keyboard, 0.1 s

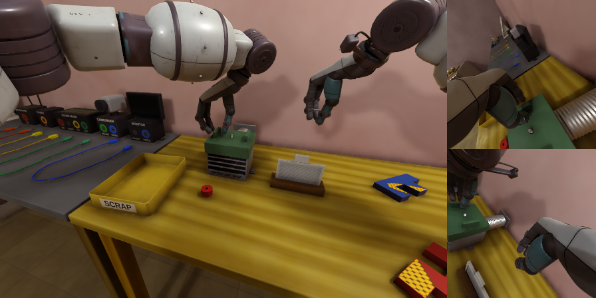R 273 145 506, -2 99 10, -18 -10 98, 14, tips 22 41 153, 30 75 154, 6 76 154. L -22 202 568, 1 100 0, 95 -1 -31, 27, tips 22 -34 153, 30 -81 155, 6 -82 154. Base. Head 5 27. Camera 353, 0 45 89, 100 0 0

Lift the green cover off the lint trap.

L> f2 x7 index 0 1 0 middle 0 1 0
